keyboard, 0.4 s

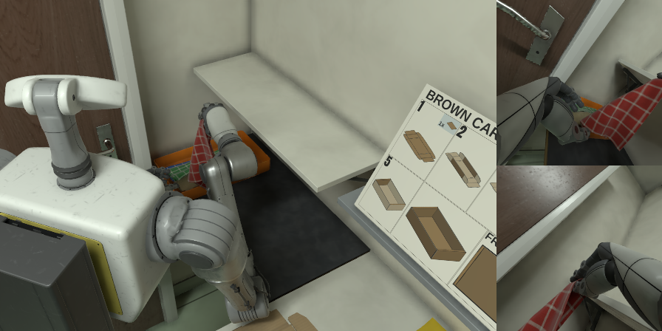R -130 775 1155, -32 45 83, -23 -89 39, 0, tips 17 40 135, 26 54 136, 6 53 136, -11 51 131. L -240 946 1081, 79 31 52, 55 0 -84, 43, tips 14 -21 134, 25 -80 135, 6 -80 136, -11 -81 131. Base. Camera 1108, 0 64 77, 100 1 0

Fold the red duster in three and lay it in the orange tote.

R> a3 r7 w5 k7 e5 l5 L> x1
